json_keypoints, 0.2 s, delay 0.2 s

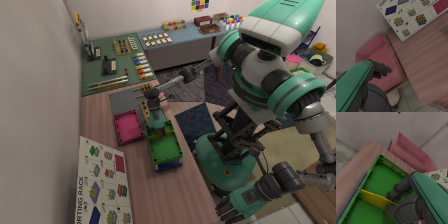R 550 -14 142, 0 13 -99, 16 98 12, 0, tips 15 39 124, 24 52 126, 6 53 125, -10 43 56, -22 42 51. L 426 418 236, 0 -1 -100, -100 1 0, 96, tips 15 12 123, 21 -106 124, 4 -106 125, -13 -107 122, -28 -104 102. Base. Camera 668 486 907, -20 -62 -76, -94 35 -4
{"right": {"points": [550.5, -28.8, 260.9, 548.9, -23.5, 140.6, 552.0, -3.9, 143.1], "thumb": [15.1, 39.1, 123.8], "index": [24.2, 51.8, 125.8], "middle": [6.4, 53.5, 125.2], "ring": [-10.1, 43.2, 55.7], "little": [-21.8, 41.8, 50.5]}, "left": {"points": [426.4, 419.3, 355.6, 368.0, 418.8, 235.8, 484.0, 418.1, 235.5], "thumb": [15.0, 12.0, 123.1], "index": [21.1, -105.7, 124.2], "middle": [4.0, -106.2, 125.3], "ring": [-12.5, -106.9, 121.5], "little": [-28.1, -104.4, 102.2]}, "base": [0.0, 0.0, 0.000]}

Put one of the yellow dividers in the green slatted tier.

{"right": {"points": [550.3, -28.5, 258.0, 548.7, -23.3, 137.7, 551.9, -3.7, 140.2], "thumb": [17.0, 49.0, 120.3], "index": [22.4, 46.3, 124.0], "middle": [6.0, 49.0, 123.1], "ring": [-10.2, 43.5, 55.5], "little": [-21.4, 41.8, 50.5]}, "left": {"points": [426.3, 419.3, 355.7, 367.9, 418.8, 235.9, 483.9, 418.1, 235.5]}, "base": [0.1, 0.2, 0.000]}
